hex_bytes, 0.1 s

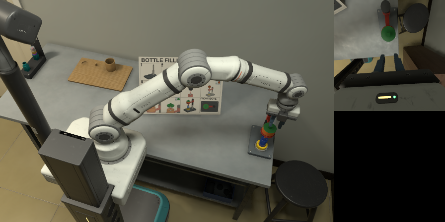R 443 973 706, 0 100 1, 96 0 -28, 26. Base. Camera 1246, 1 78 62, 100 -1 0

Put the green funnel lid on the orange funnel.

done
